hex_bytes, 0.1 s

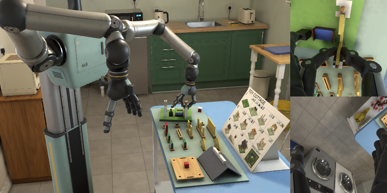R -92 480 948, 0 100 0, 57 0 82, 126, tips 0 -75 145, 23 74 147, 0 74 147, -23 74 147. L 234 829 1788, -12 99 0, 99 12 -9, 0, tips 0 10 144, 23 -77 145, 0 -7 146, -23 -86 142. Base. Camera 1722, -1 39 92, 100 3 0

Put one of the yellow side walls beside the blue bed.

8008008008008008000008008008008008008008008008008008008007FD801811800800800FFF800800800800800800800800800800800800800800800
